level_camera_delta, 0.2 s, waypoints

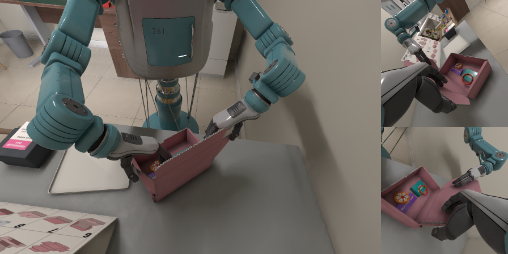R -83 414 191, 12 96 -26, 90 1 44, 52, tips 15 13 124, 21 80 126, 4 80 126. L 114 413 297, 3 100 -7, 95 -1 31, 50, tips 14 -15 124, 21 -80 125, 4 -80 125. Base. Camera 1333, 4 77 63, 100 -5 0

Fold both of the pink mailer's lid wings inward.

R501500499500500500499t500500500i500500500m500500500 L500500500500500500501t501500500i500500500m500501500
